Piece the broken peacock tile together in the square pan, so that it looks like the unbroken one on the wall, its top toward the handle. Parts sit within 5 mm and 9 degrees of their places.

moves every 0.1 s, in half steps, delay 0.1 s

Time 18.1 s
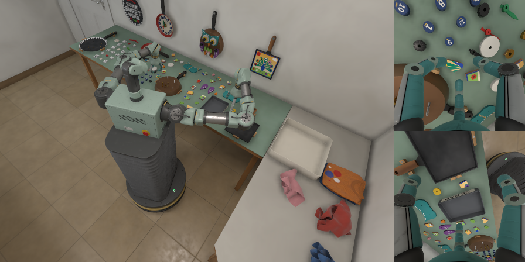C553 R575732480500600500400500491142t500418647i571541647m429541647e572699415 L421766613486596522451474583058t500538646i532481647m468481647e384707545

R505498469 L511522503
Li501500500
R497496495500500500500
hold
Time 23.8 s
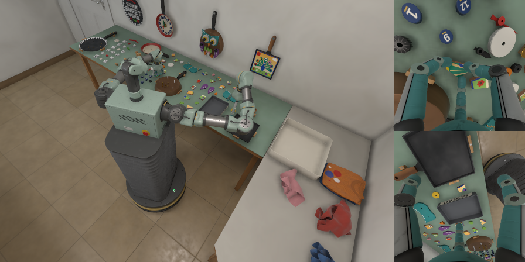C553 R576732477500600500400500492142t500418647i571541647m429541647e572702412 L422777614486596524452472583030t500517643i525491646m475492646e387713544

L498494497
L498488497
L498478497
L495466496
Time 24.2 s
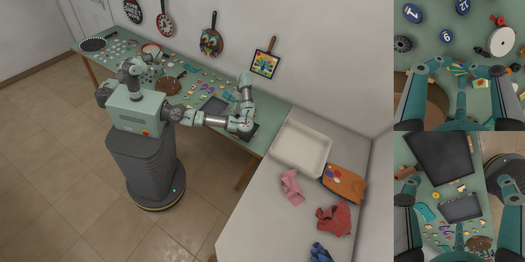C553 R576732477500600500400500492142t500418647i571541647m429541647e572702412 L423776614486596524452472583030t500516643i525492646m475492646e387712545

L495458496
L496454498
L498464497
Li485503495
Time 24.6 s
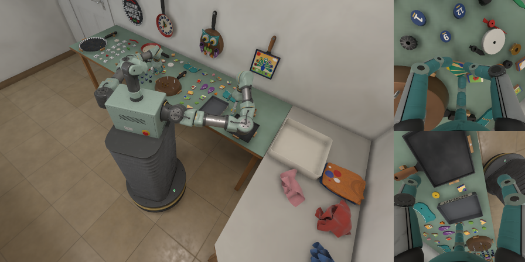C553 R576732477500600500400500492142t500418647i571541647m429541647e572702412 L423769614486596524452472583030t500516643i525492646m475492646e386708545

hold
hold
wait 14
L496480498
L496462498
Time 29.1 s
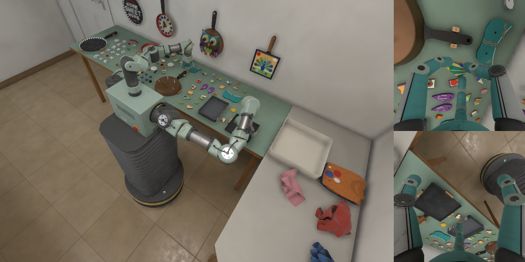C553 R575732421500600500406500535142t500418647i571541647m429541647e544702364 L494752610498596527492472596030t500516643i525492646m475492646e432697564

B512514416
B511514414
B512514413
B512514412
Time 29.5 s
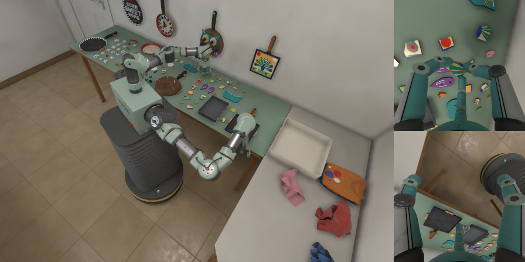C553 R563732391500600500417500556142t500418647i571541647m429541647e520702344 L531752595504596527516472595030t500516643i525492646m475492646e459697565

B512514412
B512513412
B512514412
B512514413
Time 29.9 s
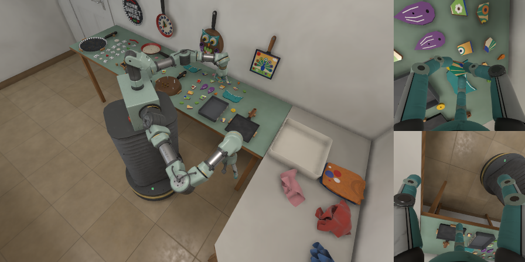C553 R544732364500600500435500576142t500418647i571541647m429541647e490702330 L565752569511596525539472588030t500516643i525492646m475492646e488697558

B511513415
B511513418
B511513421
B511512424
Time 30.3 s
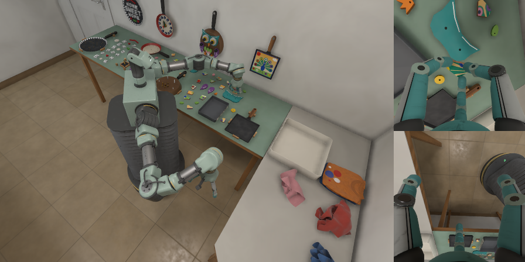C553 R520732344500600500455500589142t500418647i571541647m429541647e459702323 L591752537517596522560472575030t500516643i525492646m475492646e513697546

B510511427
B509511431
B508511436
B508510441
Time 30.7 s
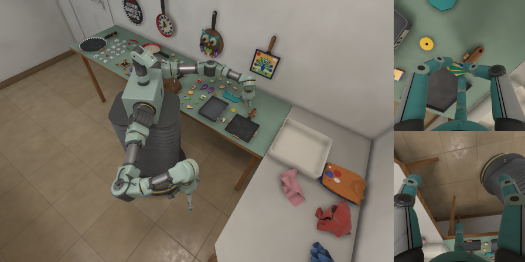C553 R493732330500600500478500597142t500418647i571541647m429541647e425702325 L607752501522596517576472559030t500516643i525492646m475492646e535697526

B507508446
B506507452
B505507458
B505506464
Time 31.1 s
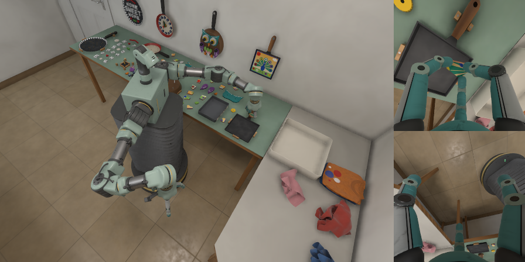C553 R476732325500600500491500600142t500418647i571541647m429541647e411702329 L612752479524596514583472548030t500516643i525492646m475492646e543697516

B504505470
B503504477
B502503483
B501502490
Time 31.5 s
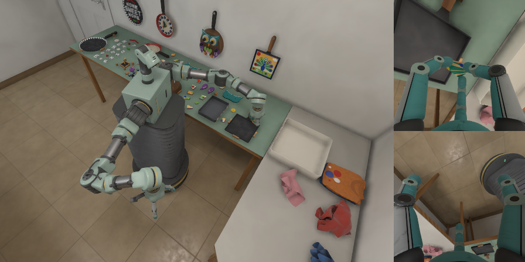C553 R464732323500600500500500600142t500418647i571541647m429541647e400702333 L614752464525596512587472540030t500516643i525492646m475492646e549697507

hold
hold
hold
hold
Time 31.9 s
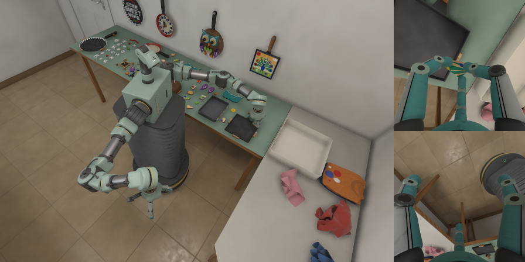C553 R462732323500600500502500600142t500418647i571541647m429541647e398702334 L614752462525596511588472539030t500516643i525492646m475492646e550697506

hold
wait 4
L488504512500508500500
L478510522499516503500
L469518533499534505500
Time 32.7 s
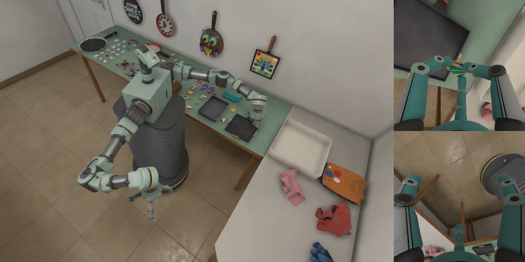C553 R462732323500600500502500600142t500418647i571541647m429541647e398702334 L613753462525596511589472537030t500516643i525492646m475492646e550698510

L463520539500550507500
L459522541501566509500
L458522539499576510500
L460524538498582508500
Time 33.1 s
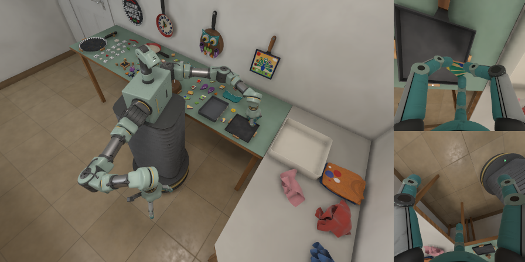C553 R462732323500600500502500600142t500418647i571541647m429541647e398702334 L608756468524597504596476512030t500516643i525492646m475492646e551700522

L462526537496584505500
L465532535496584500500
L467536534496584498500
L474540530495578496500
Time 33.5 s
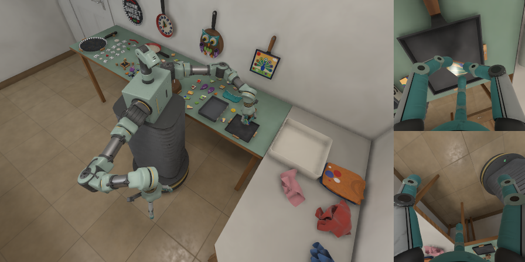C553 R462732323500600500502500600142t500418647i571541647m429541647e398702334 L601762473520598492590479462030t500516643i525492646m475492646e551703538

L480544524495568496500
L488542514496550498500
L492534507498532497500
L497520502499516498500
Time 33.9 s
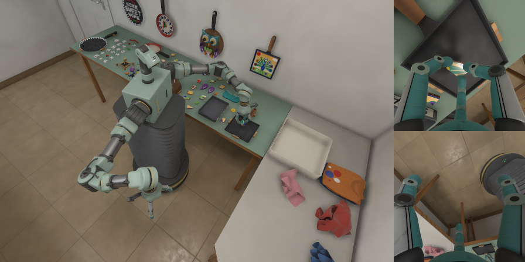C553 R462732323500600500502500600142t500418647i571541647m429541647e398702334 L597770477516597481563475427030t500516643i525492646m475492646e548709547

hold
hold
hold
hold
hold
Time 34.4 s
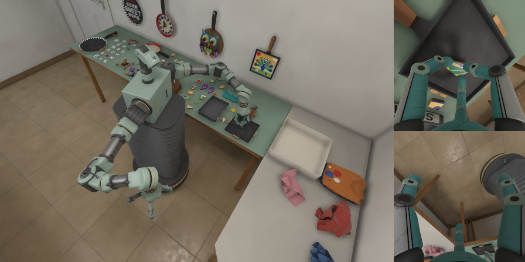C553 R462732323500600500502500600142t500418647i571541647m429541647e398702334 L597772477515597480560475424030t500516643i525492646m475492646e548710548

hold
L501498502
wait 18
L497502502
L497506502499502498500
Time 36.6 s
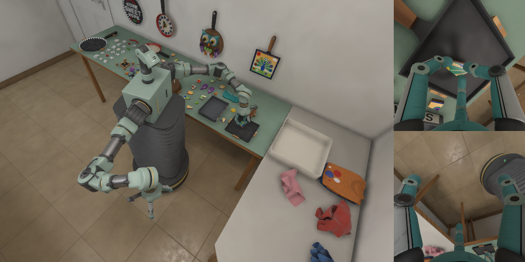C553 R462732323500600500502500600142t500418647i571541647m429541647e398702334 L597773477515597480560475424030t500516643i525492646m475492646e548710547

L497508502
L498508504
L498508504
L498510504
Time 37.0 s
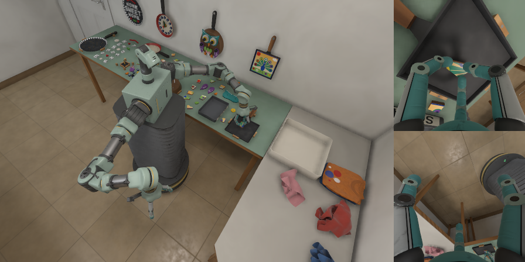C553 R462732323500600500502500600142t500418647i571541647m429541647e398702334 L597774477516597479559474424030t500516643i525492646m475492646e548711548

L498508501
L498506501
L498502501
hold
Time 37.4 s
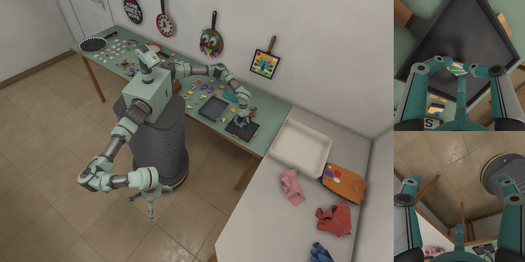C553 R462732323500600500502500600142t500418647i571541647m429541647e398702334 L597776477516597479559474424030t500516643i525492646m475492646e548712548

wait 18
L500498500i486504495m514504495
L502498499t500503500i490502496m510502496
Lt500510502i497498499m504495499
L500498500t500515504i504494501m498491501
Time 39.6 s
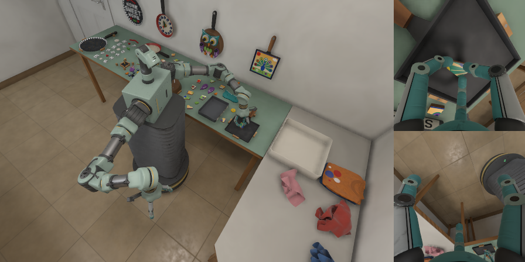C553 R462732323500600500502500600142t500418647i571541647m429541647e398702334 L597776477516597479559474424030t500517643i525492646m475493646e548712547

Li504493501m497491501
L498494501i504493501m496494501
L499486503i501495500
L499474503t500501500i500498500m499499500
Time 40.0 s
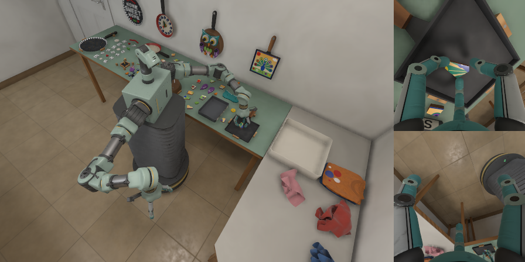C553 R462732323500600500502500600142t500418647i571541647m429541647e398702334 L597776477516597479559474424046t500531647i528486647m473484647e548712547

L498456513
L497444525t500501500
L496442559m499500500
L494452590500502500500
